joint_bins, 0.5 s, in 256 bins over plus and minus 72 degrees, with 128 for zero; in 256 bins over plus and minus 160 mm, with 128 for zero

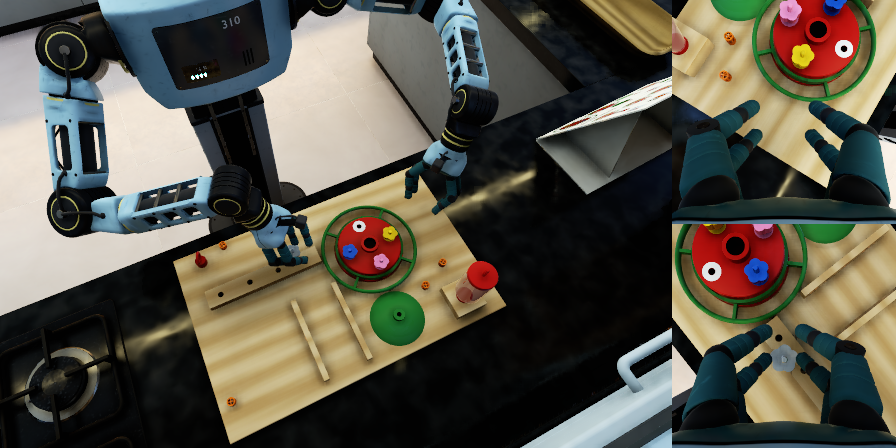R joints 45 27 -58 112 -133 83 -76, 461 5 86, 29 37 -88, 79 -61 0, 23, tips 19 -19 131, 19 19 131, -19 21 132, -19 -22 132. L joints 20 77 -27 109 -85 64 -130, 466 308 93, 25 -43 -87, -86 -51 0, 50, tips 19 33 131, 19 -33 131, -19 -33 131, -19 33 131. Torso joints 795. Base. Camera 805 -77 880, -41 20 -89, 42 91 1

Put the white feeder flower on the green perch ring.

136 91 117 100 111 131 145 51 128 128 128 128 128 128 128 127 127 128 130 127 128 128 128 128 128 128 128 115 128 128 128 128 128 128 128 128 128 128 128 128 127 128 128 128
